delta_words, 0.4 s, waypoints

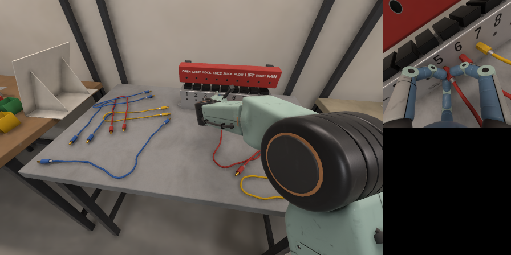R 148 396 623, 39 40 83, 40 74 -54, 11, tips 0 -10 129, 14 6 132, -13 7 132. Base. Camera 1318, 0 66 75, 100 0 0

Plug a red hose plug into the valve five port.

R right 1 up 1 away 2 tipaway 0 open 10t500493501i506503500m495503500 B500500500
